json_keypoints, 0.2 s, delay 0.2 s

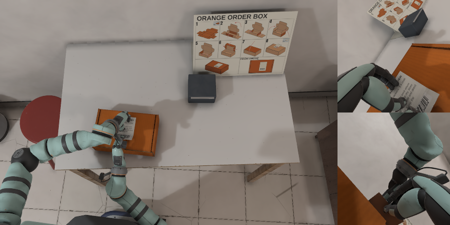R 490 -2 107, 91 -1 -42, 42 5 90, 1, tips 13 30 105, 17 43 104, 4 43 105. L 556 -5 92, 4 -2 -100, -97 26 -5, 26, tips 13 -20 104, 18 -58 105, 3 -60 105. Base. Camera 186 -262 1326, 34 6 -94, 12 -99 -3
{"right": {"points": [381.5, -0.7, 157.3, 485.8, -2.3, 97.2, 494.6, -1.2, 115.9], "thumb": [13.0, 29.7, 104.6], "index": [17.3, 43.3, 104.4], "middle": [4.0, 42.7, 105.3]}, "left": {"points": [550.7, -3.6, 211.4, 533.8, 0.4, 90.5, 578.3, -11.4, 92.7], "thumb": [12.7, -19.9, 103.8], "index": [17.8, -57.7, 104.8], "middle": [3.3, -59.6, 105.0]}, "base": [0.0, 0.0, 0.000]}

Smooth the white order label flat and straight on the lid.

{"right": {"points": [375.8, 0.1, 160.5, 476.1, -2.0, 91.7, 492.9, 0.1, 127.6], "thumb": [12.9, 21.2, 103.6], "index": [17.4, 54.1, 105.4], "middle": [4.1, 54.6, 105.2]}, "left": {"points": [550.9, -3.5, 201.0, 536.5, 0.3, 80.1, 577.3, -10.6, 82.2], "thumb": [12.4, -19.0, 104.3], "index": [17.8, -59.7, 105.7], "middle": [3.3, -59.7, 105.4]}}
